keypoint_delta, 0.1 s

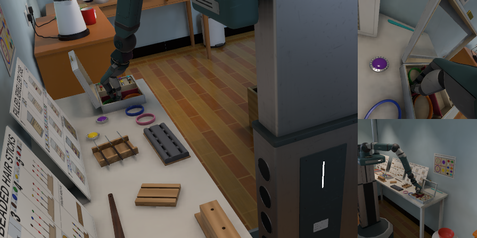R -308 584 1292, 13 99 -7, -86 15 49, 0, tips 15 39 125, 16 55 126, 6 45 63. Base. Camera 615, -7 47 88, 99 14 0

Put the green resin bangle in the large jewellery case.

R499493500500500501500500501t500496500i499504500m500500500 B500500500
